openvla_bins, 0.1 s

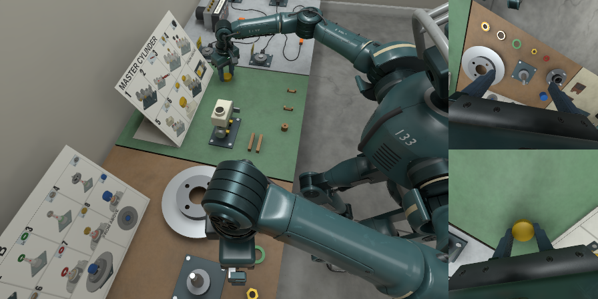R 10 -317 1145, 6 55 83, -78 54 -30, 42. L 24 165 470, 6 55 83, -2 83 -55, 110. Base. Camera 1593, -6 -55 -83

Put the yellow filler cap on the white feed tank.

127 126 119 128 125 124 81 128 128 128 128 128 128 255 128 128 128
